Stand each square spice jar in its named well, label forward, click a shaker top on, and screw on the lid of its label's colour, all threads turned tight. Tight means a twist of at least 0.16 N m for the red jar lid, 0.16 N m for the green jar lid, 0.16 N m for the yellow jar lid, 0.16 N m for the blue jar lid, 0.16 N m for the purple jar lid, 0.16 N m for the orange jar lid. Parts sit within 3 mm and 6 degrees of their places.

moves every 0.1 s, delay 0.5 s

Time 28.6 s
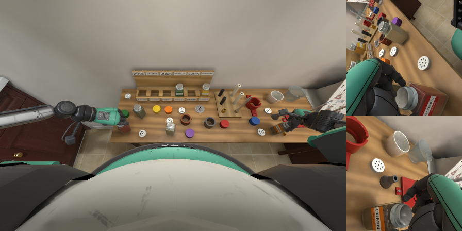C564 R646633306522597487552500585034t515513625i515580626m506543575r490540566l479539560e629523233 L435634305501597526400500503033t515487624i515420626m506456574r490460566l479461560e373533245 E500563

L501499501
hold
hold
hold
Rt501506501i500500501 Lt500494500i500506500
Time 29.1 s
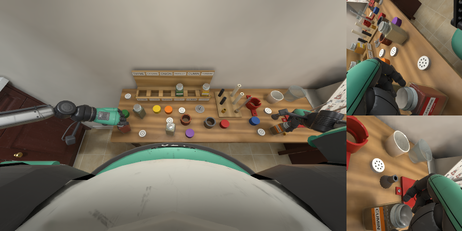C564 R646633305522597487552500585033t515513624i515580625m506543575r490540566l479539560e630523234 L435634305501597526400500503033t515487624i515420626m506456574r490460566l479461560e373533245 E500563

Rt500511501 Lt500489500i500512500
Rt500512500 Lt500488500i500513500
Rt500511500 Lt500489500i500500499
Rt502507498i501491499m500500499l500500499 Lt501492499i502510498m500500499r500500499l500500499
Rt502507498i501489499m500500497r500500498l501501498 Lt501492498i502512497m500500497r500500498l500500498
R501493501t502508498i501489499r500500497l501500497 L500496500t501494498i501511498r500500497l501500497
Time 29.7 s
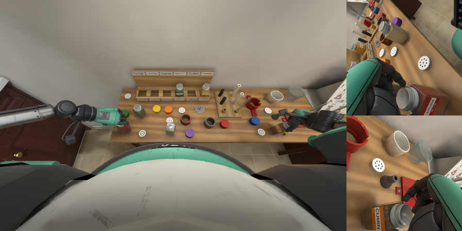C564 R646633305522597487552500585032t515515624i515581625m506543575r490540566l479539560e630523234 L435634305501597526400500503030t515484624i515423626m506456574r490460566l479461560e373533245 E500563

R499479502t501509498i501490499m500500497l501500497 L500487500t501492498m500500497l501499498
R493461505500498500500t501512498i501487498m500500497r500500497l500500498 L501473502500498500500t501490498i501509498r500499498l500499498
R484449508500494500500t501511498i501490498m500500497l500501498 L503462504500494500500t501489498i501510498m500500497r500499498l500499498
R474445512500490500500t500510498i500491498m500500497r500501498e494478478 L506455508500490500500t501488498i501511498m500500497r500500497l500500498
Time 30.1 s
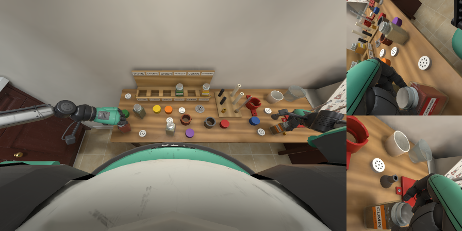C563 R646632306522597487552500585026t514520625i515579625m506543574r490540566l478539559e630523234 L435633306501597526400500503021t514478625i515428625m507456573r490460565l478461559e373533245 E500563

R466448516500488500500t500509498i500492498m500500497r500501498l500501498e494483484 L510454514500487500500t501486497i501513497m500500497r499500497l500499498
R468461516500489500500t499494503i499503503m500500506r500500505l500499505e496490491 L511464515500488500500t501485497i501514497m500500497l500499498
R482482509t499494503i499504503l500499505 L507482510500493500500t501484497i502515497r500499498l500499498
R495495504t499495503i499503502 Li503516496
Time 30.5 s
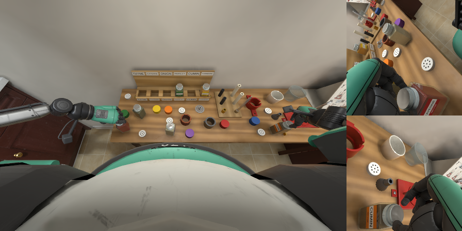C564 R645625306522597487551500586013t516528623i516568624m506544571r490540562l479539556e629518230 L435628305501597526400500502021t515479624i515430625m507456570r490460563l479460557e372532241 E500563

Rt500502500i500496499 Lt501483496i503518496r500499499
Rt501514496i502486496m500500498r500500498l500500498 Lt502482496i503519495
R500499499t500497500i500501500m499500500r500499500l501500500 L500499499t502480495i503520494
R500495500t499488501i499510501 L502490505500498500500t502479495i503521494
